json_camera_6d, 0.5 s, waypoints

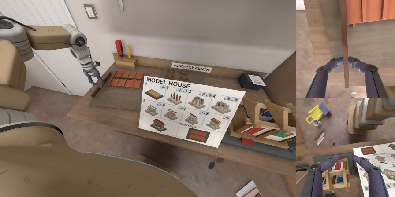R 384 132 232, 0 65 76, -90 -33 27, 34, tips 0 -25 146, 0 25 147. L -332 -83 666, 0 63 77, 98 15 -13, 5, tips 0 12 145, 0 -10 146. Base. Head 25 50. Camera 550, 0 -64 -77
{"right": {"position": [0.384, 0.132, 0.232], "rotation": [-0.428, 0.689, -0.585, -0.904, -0.329, 0.273], "gripper": 0.034, "thumb": [0.000, -0.025, 0.146], "index": [0.000, 0.025, 0.147]}, "left": {"position": [-0.332, -0.083, 0.666], "rotation": [0.201, -0.757, 0.621, 0.980, 0.153, -0.130], "gripper": 0.005, "thumb": [0.000, 0.012, 0.145], "index": [0.000, -0.010, 0.146]}, "base": [0.000, 0.000, 0.000], "head": [0.435, 0.873]}

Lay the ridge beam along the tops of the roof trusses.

{"right": {"position": [0.385, 0.132, 0.232], "rotation": [-0.428, 0.689, -0.585, -0.904, -0.330, 0.272], "gripper": 0.034, "thumb": [0.000, -0.026, 0.146], "index": [0.000, 0.025, 0.147]}, "left": {"position": [-0.155, -0.145, 0.618], "rotation": [0.488, -0.686, 0.540, 0.873, 0.375, -0.311], "gripper": 0.000, "thumb": [0.000, -0.014, 0.130], "index": [0.000, 0.026, 0.121]}, "base": [0.000, 0.000, 0.000], "head": [0.433, 0.873]}
